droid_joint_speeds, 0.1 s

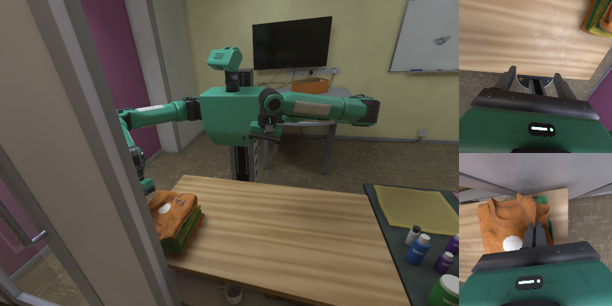R joints 98 36 -99 84 -87 66 -134, 727 -161 921, 27 22 -94, 7 -98 -21, 4. L joints 108 56 -84 120 -68 95 -113, 465 219 1053, 0 -15 -99, 1 -99 15, 81. Torso joints 538. Base. Camera 1183 331 1458, -83 -28 -48, -28 96 -7

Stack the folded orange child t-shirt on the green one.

[0.05, 0.14, -0.10, 0.01, 0.34, -0.28, -0.27, 0.98, 0.01, 0.00, 0.00, 0.00, 0.01, 0.01, 0.00, 0.26, -0.003, 0.000, 0.000, 0.00]
